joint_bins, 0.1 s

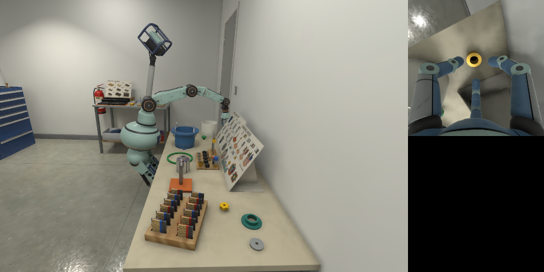R joints -15 58 46 -4 59 69, 671 188 79, 14 3 -99, 61 -79 7, 53, tips 0 -34 147, 30 17 146, -30 17 146. Torso joints 247. Base. Camera 340 -1651 612, 6 94 -33, 100 -5 5

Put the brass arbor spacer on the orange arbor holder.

128 129 128 128 127 128 94 128 128 128 128 128 128 128 128 128 128 128 128 128
